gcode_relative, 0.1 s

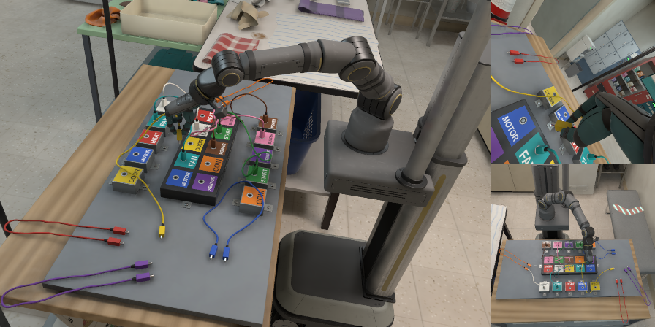R 583 293 173, 5 -14 -99, 98 21 2, 2, tips 13 28 104, 14 47 105, 6 38 53. Base. Camera 346 1114 780, 6 -77 -63, -99 -15 9

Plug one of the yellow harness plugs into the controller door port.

G91 G1 X4.4 Y-19.9 Z-0.1 A-6.2 B-1.2 C0.3 S0.0
